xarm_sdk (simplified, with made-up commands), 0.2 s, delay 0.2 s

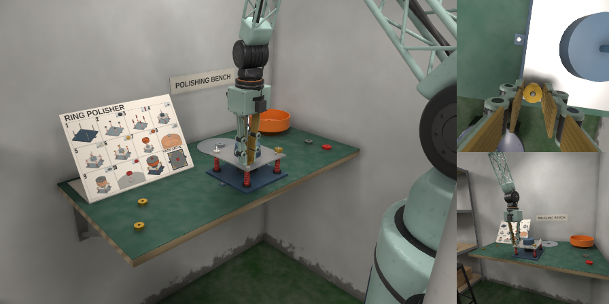R 712 -200 124, 0 0 -100, 1 -100 0, 29. Base. Camera -85 608 625, 68 -62 -39, -67 -74 1
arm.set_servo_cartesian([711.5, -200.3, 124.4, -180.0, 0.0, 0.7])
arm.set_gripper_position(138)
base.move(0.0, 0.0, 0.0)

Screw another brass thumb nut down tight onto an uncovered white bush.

arm.set_servo_cartesian([711.6, -200.3, 124.4, -180.0, 0.0, -36.9])
arm.set_gripper_position(96)
base.move(-0.2, 0.0, 0.0)
